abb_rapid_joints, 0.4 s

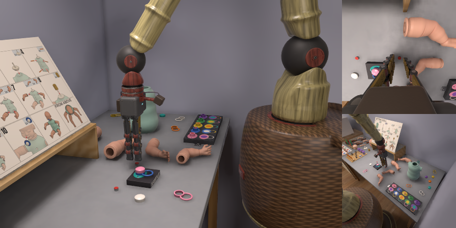R joints -4 12 39 96 0 33 18, 539 35 47, -1 0 -100, -25 -97 0, 28. Torso joints 245. Base. Camera 460 936 437, -3 -96 -29, -100 4 -1
MoveAbsJ [-3.8,12.4,38.8,96.1,0.2,32.8,18.3], vmax, fine, tool0;
g_MoveTo 28.1;
Set_torso [245.2];
Set_base [0.0,0.0,0.0];

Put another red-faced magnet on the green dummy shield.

MoveAbsJ [-3.5,12.5,38.8,96.0,0.2,32.7,18.0], vmax, fine, tool0;
Set_base [-0.1,-0.2,0.0];
